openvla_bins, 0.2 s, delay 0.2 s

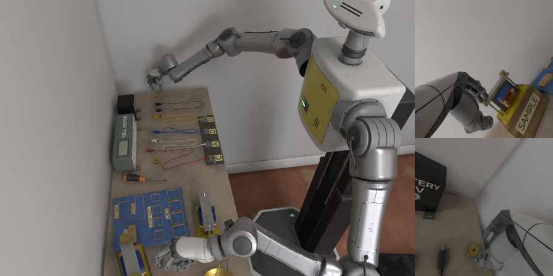R -288 -279 1756, 3 66 75, -85 -39 36, 24, tips 14 22 134, 16 79 135, 7 47 80, -11 43 72. L -104 362 887, -51 73 46, 86 41 30, 39, tips 14 -23 134, 26 -78 136, 7 -78 135, -11 -43 71. Base. Camera 1109, 0 -70 -71

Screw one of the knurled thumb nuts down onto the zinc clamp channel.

128 135 134 128 128 128 60 128 128 128 128 128 128 128 128 128 128 128 128 128 128 128 128 128 128 95 128 128 128 128 128 128 128 128 128 128 128 128 128 128 128
